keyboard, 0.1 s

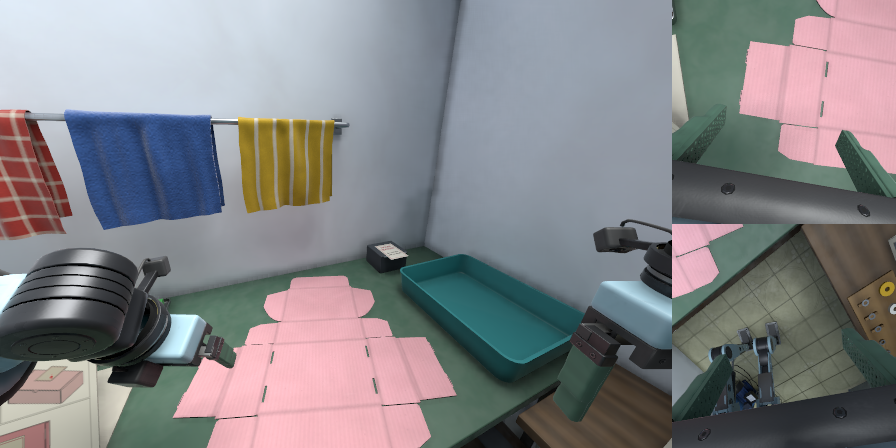R 283 233 143, 0 100 0, 100 0 0, 110. L -224 314 254, -1 89 46, 100 2 0, 110. Base. Head 0 20. Camera 1257, 0 35 94, 100 0 0

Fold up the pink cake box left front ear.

L> a4 f2 s5 k1 q1
